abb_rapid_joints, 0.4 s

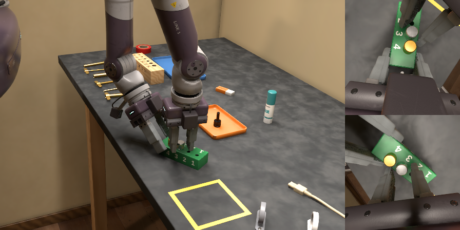R joints -19 75 -3 85 18 22 91, 493 -12 47, 0 12 -99, 100 3 1, 32. L joints -7 55 49 75 -42 -42 0, 469 37 25, 43 -50 -75, -75 -66 0, 44. Torso joints 873. Camera 235 -860 583, 23 86 -46, 97 -24 4
T_ROB_R: MoveAbsJ [-19.2,75.1,-3.2,84.6,17.8,21.9,91.2], vmax, fine, tool0;
T_ROB_R: g_MoveTo 31.5;
T_ROB_L: MoveAbsJ [-7.4,55.5,48.8,75.5,-41.8,-41.6,0.3], vmax, fine, tool0;
T_ROB_L: g_MoveTo 44.4;
Set_torso [873.2];

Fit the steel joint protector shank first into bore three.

T_ROB_R: MoveAbsJ [-18.8,70.0,-3.1,88.5,17.0,23.0,91.6], vmax, fine, tool0;
T_ROB_L: MoveAbsJ [-7.5,55.5,48.7,75.5,-41.8,-41.5,0.4], vmax, fine, tool0;
T_ROB_L: g_MoveTo 77.8;
